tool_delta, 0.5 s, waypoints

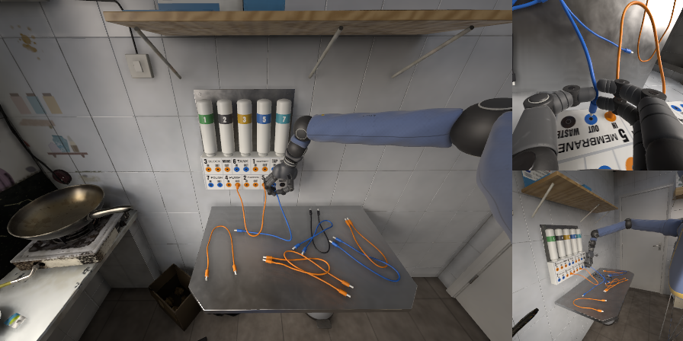R 87 559 722, -29 95 12, -96 -28 -10, 0, tips 0 -14 159, 15 8 161, -15 9 160. Base. Head 7 31. Camera 773, 0 52 86, 100 0 0

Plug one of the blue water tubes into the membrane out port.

R500500500500500500500t500502499i500497499m500498499 B500500500 E500500
